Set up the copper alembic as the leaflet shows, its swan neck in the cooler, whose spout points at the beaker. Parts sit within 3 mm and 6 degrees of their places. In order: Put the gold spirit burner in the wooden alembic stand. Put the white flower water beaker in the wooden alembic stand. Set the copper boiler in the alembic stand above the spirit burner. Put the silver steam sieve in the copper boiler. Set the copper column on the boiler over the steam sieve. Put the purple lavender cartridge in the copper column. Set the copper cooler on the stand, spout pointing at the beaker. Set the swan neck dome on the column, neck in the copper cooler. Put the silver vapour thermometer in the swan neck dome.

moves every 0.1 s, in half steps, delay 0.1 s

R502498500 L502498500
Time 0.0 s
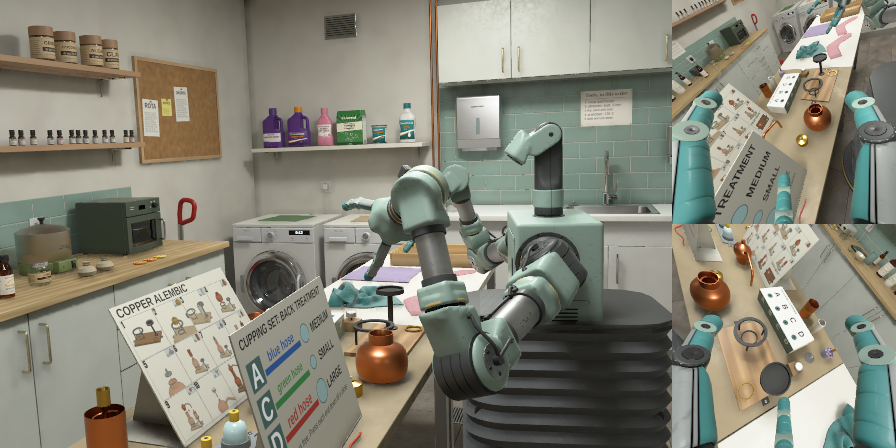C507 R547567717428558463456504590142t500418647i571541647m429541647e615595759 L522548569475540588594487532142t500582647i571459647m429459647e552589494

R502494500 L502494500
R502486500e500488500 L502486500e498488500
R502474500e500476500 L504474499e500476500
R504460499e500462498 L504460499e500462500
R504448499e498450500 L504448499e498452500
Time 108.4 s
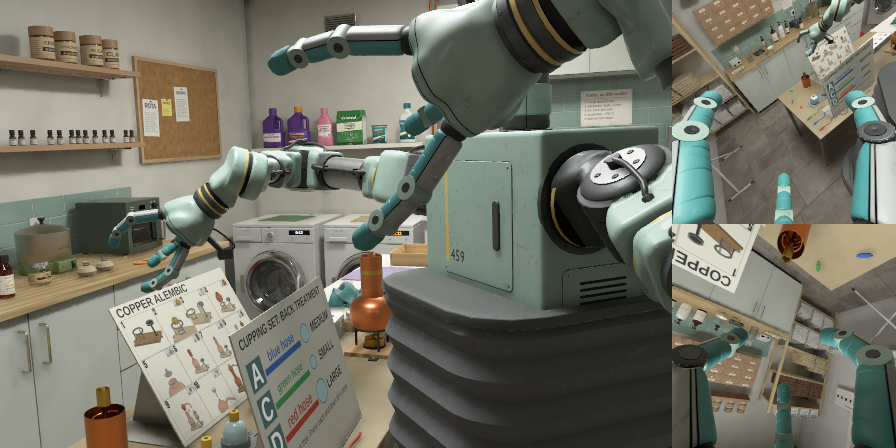C507 R415555530421561505478479405091t500446647i546526647m454527647e486517593 L509501381433540563563486576142t500582647i571459647m429459647e573542332

R451606525456540481500
R452594523459538469500e476508479
R456586520463536462500e468500471
R458578519467536455500
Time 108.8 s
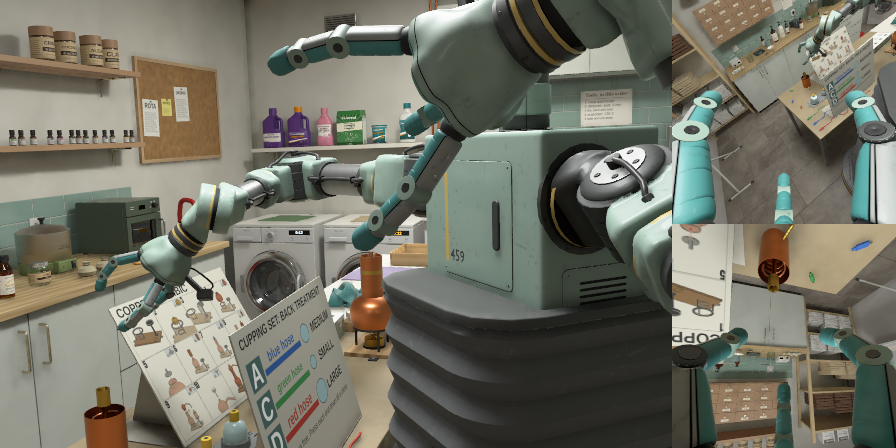C507 R406574534433574505451462421091t500446647i546526647m454527647e483519590 L509501381433540563563486576142t500582647i571459647m429459647e574541332

R461574518470534450500
R461570518474536449500
R463568516478536448500
R463566516482536447500
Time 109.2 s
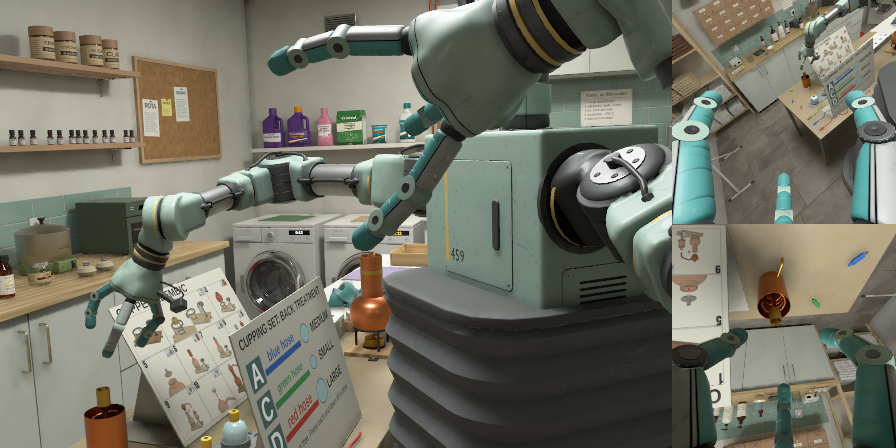C507 R400588537460592504425470440091t500446647i546526647m454527647e474520582 L508501381433540563563486576142t500582647i571459647m429459647e573542332

R463566516484536448500
R467560515487534452500
R471552514491530459500
R480536509494524469500
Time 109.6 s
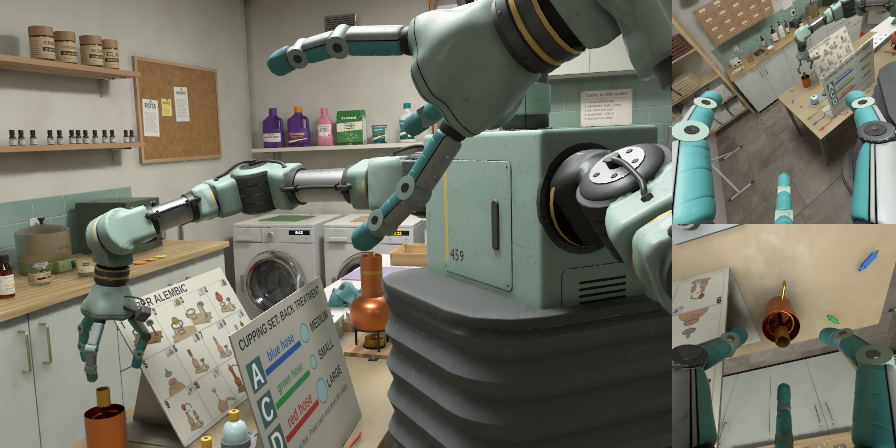C507 R394599540490600501409492459091t500446647i546526647m454527647e463524567 L508501380433540563563486576142t500582647i571459647m429459647e574541332

R487524507497516480500
R495512505499510490500
R501504504
hold
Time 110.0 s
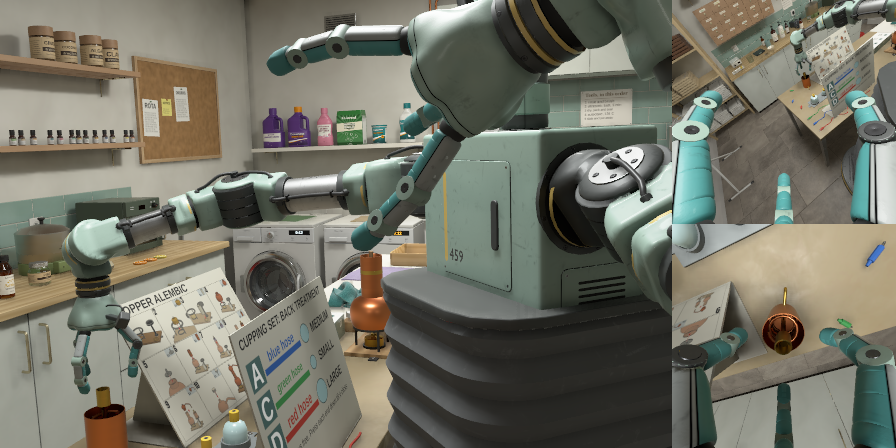C507 R393603540500600500406500466091t500446647i546526647m454527647e459527558 L508501380433540563563486576142t500582647i571459647m429459647e574541332

hold
hold
R502502499
R502510499t500503500i498499500m502499500
R504522499t500506499i493496499m507496499
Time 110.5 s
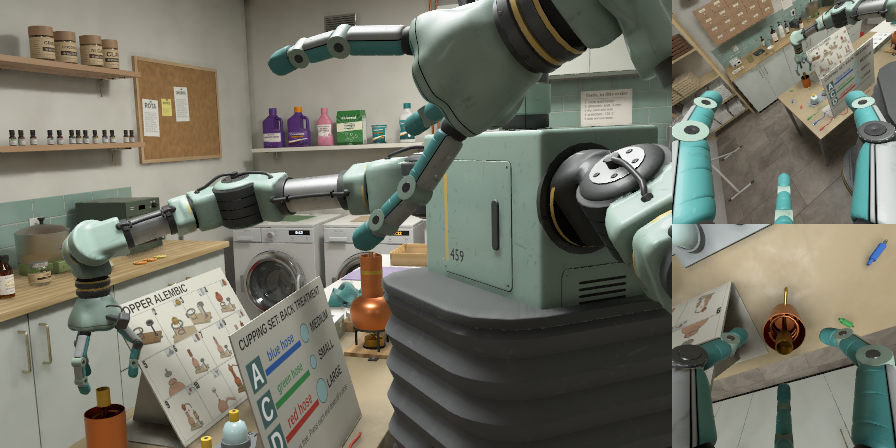C507 R393603540500600500406500467091t500446647i546526647m454527647e459528558 L509501381433540563563486576142t500582647i571459647m429459647e574542332

R504532501t500502500i498499500m502499500
R504544501498498501500
R504552501
R504554501i501501500
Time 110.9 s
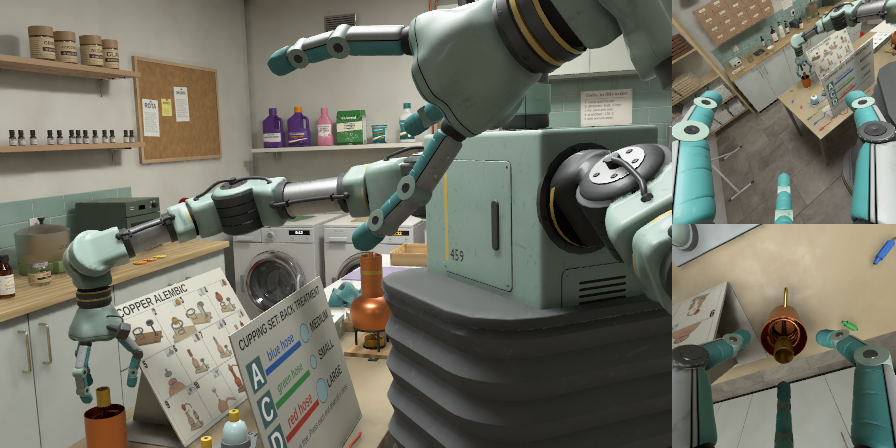C507 R393610540500600500406500466085t500449647i543525647m457525647e459532556 L509501380433540563563486576142t500582647i571459647m429459647e574542332

R504550501
R504542501
R502532501
R502520501
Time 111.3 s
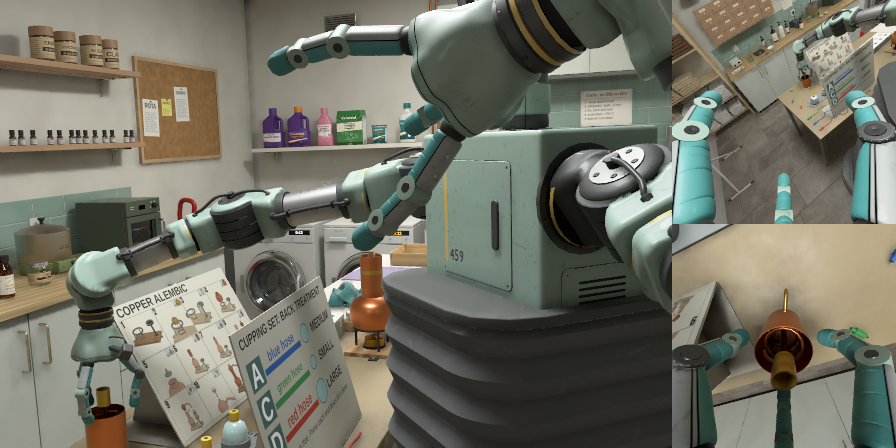C507 R393619540500600499406500466086t500449647i544525647m456525647e459537553 L508501380433540563563486576142t500582647i571459647m429459647e574542332

R504512499
hold
hold
hold
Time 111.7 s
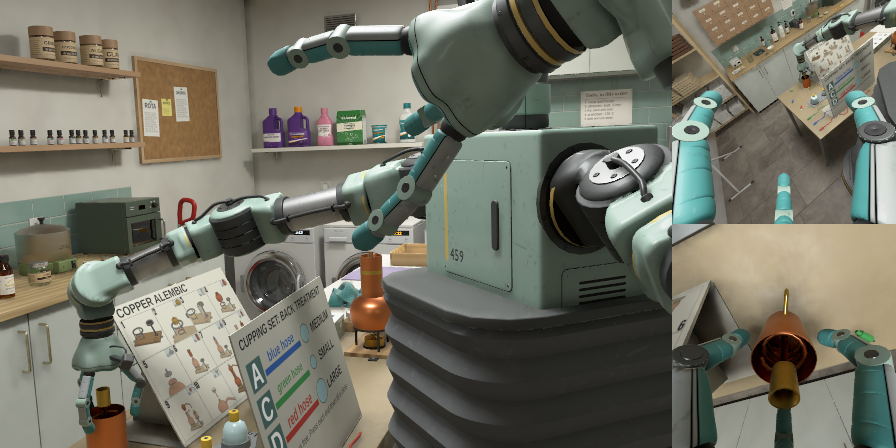C507 R393621540500600500406500466086t500449647i544525647m456525647e459539552 L509501380433540563563486576142t500582647i571459647m429459647e574542332

Rt500504500i497498500m503498500
Rt500512500i490494500m510494500
R502496501t500512500i490494500m510494500
Rt500507500i494496500m506497500
Rt500509498i489493497m511493497
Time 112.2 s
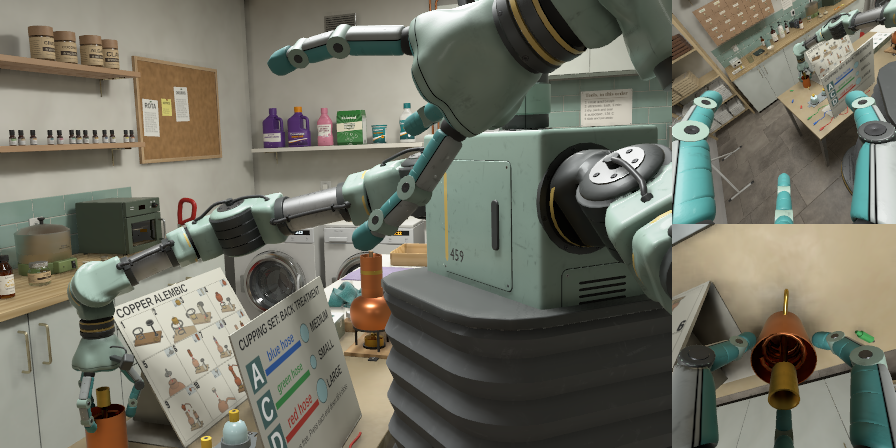C507 R393621540500600500406500466068t500458647i537521647m464521647e459539552 L509501380433540563563486576142t500582647i571459647m429459647e574542332

Rt500522493i472484489m527484489
Rt500534486i459477477m540477477
Rt500534486i459477477m540477477
Rt500533487i460477478
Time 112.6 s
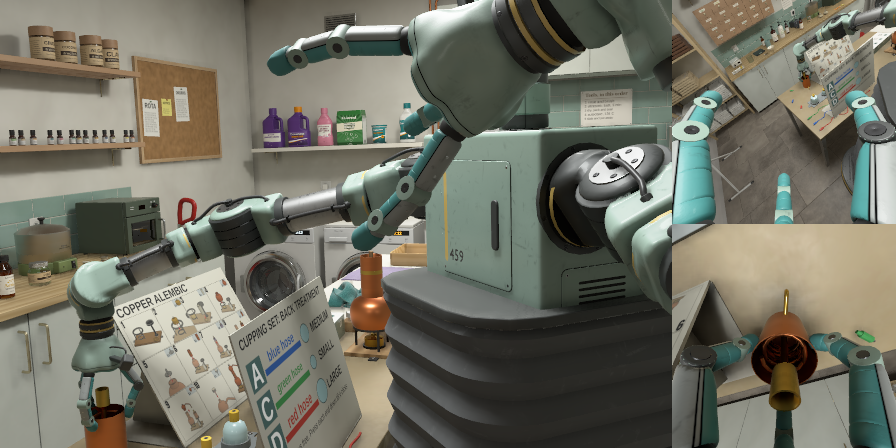C507 R392622540500600500406500466064t500460646i535520646m466520646e459539552 L508501381433540563563486576142t500582647i571459647m429459647e574542332

Rm540476478
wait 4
R506492498
hold
hold
